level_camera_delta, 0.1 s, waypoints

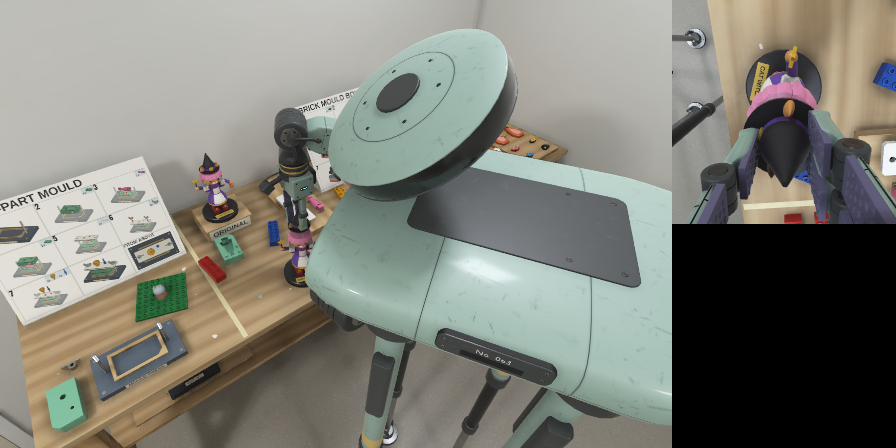R -96 637 722, 0 100 0, -53 0 85, 31. Base. Camera 840, 0 67 74, 100 1 0

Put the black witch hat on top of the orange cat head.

R500506500500499500495 B500500500
